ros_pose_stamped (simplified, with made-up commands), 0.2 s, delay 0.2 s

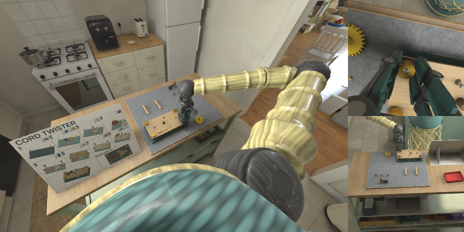R 472 -382 987, 0 0 -100, 20 98 0, 23. Base. Head -36 50. Camera 113 -46 1594, 52 -38 -76, -59 -81 0
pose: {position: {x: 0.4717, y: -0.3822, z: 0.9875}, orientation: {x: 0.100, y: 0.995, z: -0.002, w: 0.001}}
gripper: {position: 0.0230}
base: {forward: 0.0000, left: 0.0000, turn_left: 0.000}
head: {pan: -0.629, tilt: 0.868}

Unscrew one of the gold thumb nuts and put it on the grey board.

pose: {position: {x: 0.4719, y: -0.3828, z: 0.9870}, orientation: {x: -0.191, y: 0.982, z: -0.001, w: 0.001}}
gripper: {position: 0.0002}
